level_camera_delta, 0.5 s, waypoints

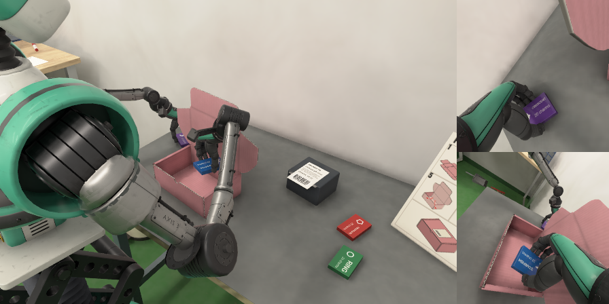R -57 592 811, -1 100 1, -54 -1 84, 50, tips 15 15 125, 21 80 125, 5 80 125, -13 78 122, -28 76 109. L -170 715 1147, 2 100 0, -93 2 -37, 50, tips 15 -13 124, 21 -78 125, 4 -77 125, -12 -77 122, -28 -74 109. Base. Camera 1510, 0 56 83, 100 0 0

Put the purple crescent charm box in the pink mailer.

R462572544500472500486t501521496i500490499m500491499r500498500l500501500 L499504500500500500485t501478497i500511498m500506499r500503500l500500500 B500500500
